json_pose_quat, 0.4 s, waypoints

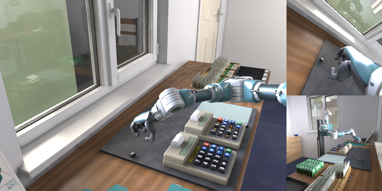R 635 -61 835, 5 2 -100, 99 -14 4, 18, tips 17 24 106, 17 70 108, 6 44 74, -10 40 66, -21 39 60. Base. Camera 224 684 1413, 43 -80 -42, -88 -47 -1
{"arm": {"position": [0.635, -0.061, 0.835], "rotation": [0.008, 0.756, 0.654, 0.024], "gripper": 0.018, "thumb": [0.017, 0.024, 0.106], "index": [0.017, 0.070, 0.108], "middle": [0.006, 0.044, 0.074], "ring": [-0.010, 0.040, 0.066], "little": [-0.021, 0.039, 0.060]}, "base": [0.000, 0.000, 0.000]}

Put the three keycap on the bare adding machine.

{"arm": {"position": [0.665, -0.027, 0.787], "rotation": [0.000, 0.834, 0.551, 0.004], "gripper": 0.017, "thumb": [0.017, 0.024, 0.107], "index": [0.017, 0.069, 0.108], "ring": [-0.010, 0.041, 0.066], "little": [-0.020, 0.039, 0.060]}}
